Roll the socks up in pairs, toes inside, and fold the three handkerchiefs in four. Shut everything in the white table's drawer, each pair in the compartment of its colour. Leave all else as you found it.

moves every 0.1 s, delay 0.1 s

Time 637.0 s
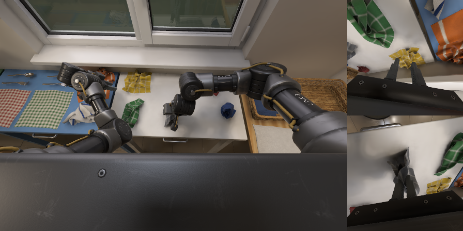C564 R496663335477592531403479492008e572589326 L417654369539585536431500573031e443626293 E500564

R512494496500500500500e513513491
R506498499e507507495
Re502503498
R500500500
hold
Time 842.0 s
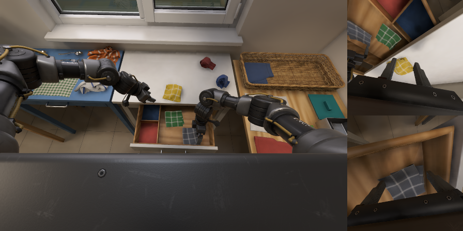C564 R535707319499596473497473404110e579610310 L468665360540588526445500584046e390571322 E500564

R501500499497500500500
R500502500
R500503500
R500504499
R500504499
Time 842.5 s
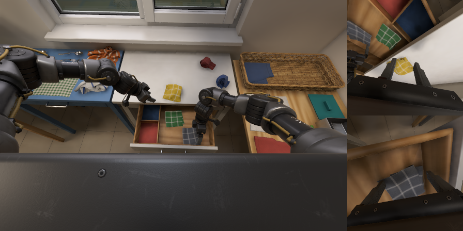C564 R535708319499595469497469405110e577610311 L468665360540588526445500584046e390571322 E500564

R500504500
R500504500
R500500500
hold
hold
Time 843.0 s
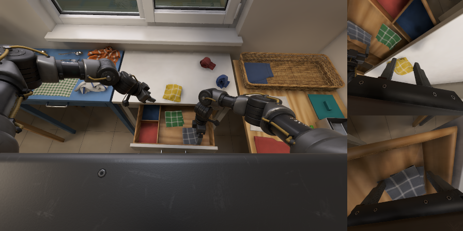C564 R535709319499595469497469405110e577610311 L468665360540588526445500584046e390572323 E500564

hold
hold
hold
R502501500500500499500
R503502501501500499500
